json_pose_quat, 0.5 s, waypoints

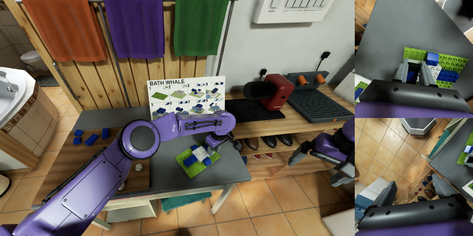R 350 -376 237, 0 0 -100, 50 86 0, 94. L 521 -138 44, 0 0 -100, -63 78 0, 30. Base. Camera 131 6 638, 71 5 -70, 7 -100 0
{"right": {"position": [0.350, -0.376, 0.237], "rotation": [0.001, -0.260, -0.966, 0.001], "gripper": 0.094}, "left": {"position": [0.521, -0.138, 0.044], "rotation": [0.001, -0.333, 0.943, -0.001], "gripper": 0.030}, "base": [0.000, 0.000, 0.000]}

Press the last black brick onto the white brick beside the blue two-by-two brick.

{"right": {"position": [0.350, -0.377, 0.237]}, "left": {"rotation": [0.000, -0.335, 0.942, 0.002], "gripper": 0.045}, "base": [0.000, 0.000, -0.001]}
